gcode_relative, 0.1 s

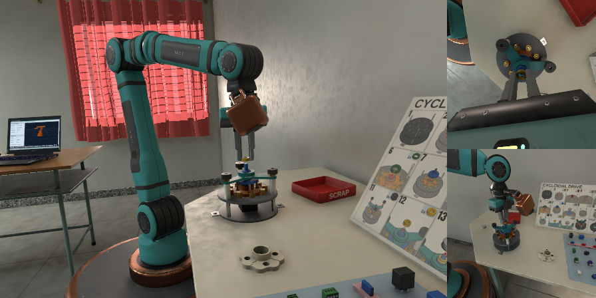R 409 -229 144, 0 0 -100, 100 -2 0, 18. Camera 491 -923 282, -19 97 -17, 98 18 -6

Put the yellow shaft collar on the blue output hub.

G91 G1 X1.1 Y-2.1 Z-0.9 A1.0 B0.5 C0.0 S0.0
